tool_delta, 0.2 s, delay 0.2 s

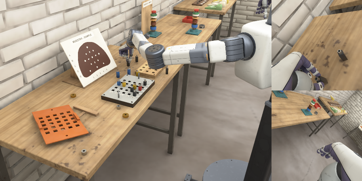R 772 398 1666, 0 100 0, 2 0 100, 96, tips 15 -12 123, 21 106 124, 4 106 125, -13 107 122, -28 104 102. L -47 684 1612, 0 100 0, 57 0 -82, 4, tips 15 -32 125, 16 -58 127, 6 -44 74, -10 -40 66, -21 -39 60. Base. Camera 726, 0 49 87, 100 0 0

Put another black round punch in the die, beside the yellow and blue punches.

R500500500 L499502473500500498497t501488497i502511496m500500495r500500495l501499495 B500500500
